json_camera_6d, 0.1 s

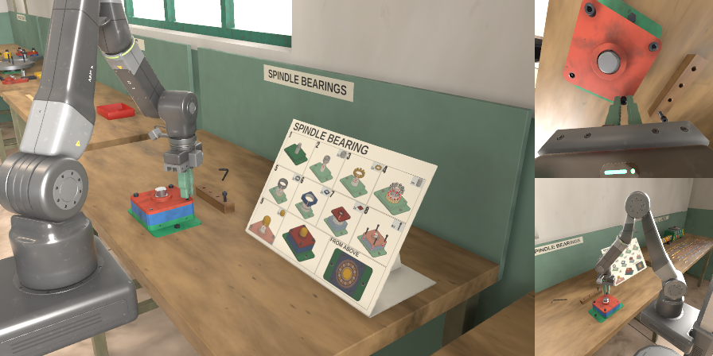R -208 36 1280, 2 93 37, 40 -34 85, 10. Base. Camera 576, -2 -93 -37
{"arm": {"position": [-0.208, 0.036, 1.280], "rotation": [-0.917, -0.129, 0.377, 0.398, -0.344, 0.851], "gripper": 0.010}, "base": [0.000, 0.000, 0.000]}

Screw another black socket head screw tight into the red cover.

{"arm": {"position": [-0.207, 0.038, 1.281], "rotation": [-0.616, -0.275, 0.738, 0.787, -0.239, 0.568], "gripper": 0.000}, "base": [0.000, 0.000, 0.000]}
